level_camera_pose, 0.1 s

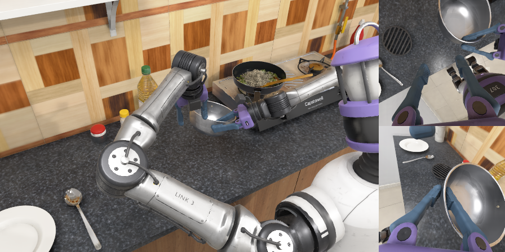R 85 681 840, -90 44 0, 3 6 100, 3. L 8 598 786, 4 96 27, 96 -12 26, 59. Camera 1770, 0 63 78, 100 0 0
R521670460410544500503506600003 L502649446504596527596488526059

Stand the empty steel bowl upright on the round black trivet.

R520679453415553500497495600000 L499660454508592538598485515050
